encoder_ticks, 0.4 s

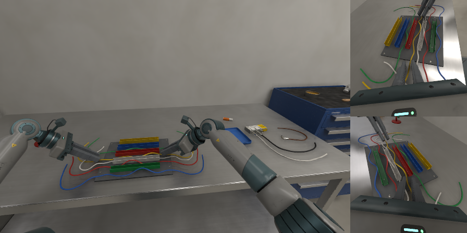R joints 69 -18 -61 59 -100 65 -34, 577 407 879, -11 75 -65, 99 15 0, 18. L joints -35 54 67 109 -83 88 -38, 380 637 875, 60 -34 -72, -49 -87 0, 18. Torso joints 580. Camera 130 55 1336, 75 50 -44, 56 -83 0
2836,1844,1349,2723,913,2784,1658,18,1653,2661,2810,3283,1103,3055,1610,18,580

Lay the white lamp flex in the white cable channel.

2829,1845,1345,2720,912,2778,1652,18,1653,2655,2800,3282,1096,3048,1602,18,580
